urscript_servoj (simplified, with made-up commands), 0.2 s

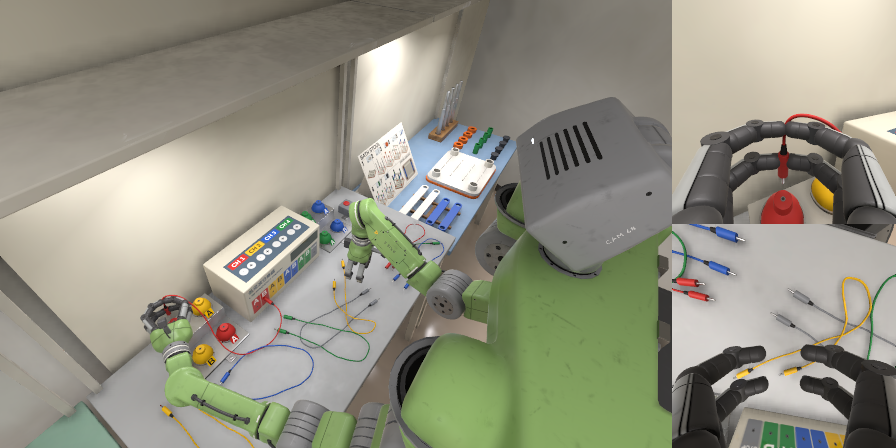R joints 8 -28 76 65 119 149 6, 443 -249 101, -1 0 -100, -26 97 0, 33, tips 18 -25 131, 18 24 131, -18 24 130, -18 -25 131. L joints 14 15 24 48 105 -46 8, 777 213 178, 91 -42 -1, -42 -91 0, 0, tips 18 7 130, 18 -6 131, -18 -10 129, -18 10 129. Torso joints 716. Base. Camera 112 393 977, 41 -61 -68, -82 -58 3
right: servoj([0.1396, -0.4908, 1.3270, 1.1327, 2.0797, 2.5926, 0.1111])
right: rq_move(188)
right: set_thumb([0.018, -0.025, 0.131])
right: set_index([0.018, 0.024, 0.131])
right: set_middle([-0.018, 0.024, 0.130])
right: set_ring([-0.018, -0.025, 0.131])
left: servoj([0.2518, 0.2698, 0.4125, 0.8389, 1.8341, -0.7945, 0.1325])
left: rq_move(255)
left: set_thumb([0.018, 0.007, 0.130])
left: set_index([0.018, -0.006, 0.131])
left: set_middle([-0.018, -0.010, 0.129])
left: set_ring([-0.018, 0.010, 0.129])
set_torso([0.716])
set_base([0.000, 0.000, 0.0000])

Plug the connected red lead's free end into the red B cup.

right: servoj([0.1397, -0.4919, 1.3276, 1.1334, 2.0796, 2.5930, 0.1107])
right: rq_move(187)
right: set_middle([-0.018, 0.025, 0.130])
left: servoj([0.2434, 0.3062, 0.3488, 0.8150, 1.9097, -0.7831, 0.0515])
left: set_thumb([0.018, -0.012, 0.115])
left: set_index([0.018, 0.023, 0.105])
left: set_middle([-0.018, 0.016, 0.109])
left: set_ring([-0.018, -0.016, 0.108])
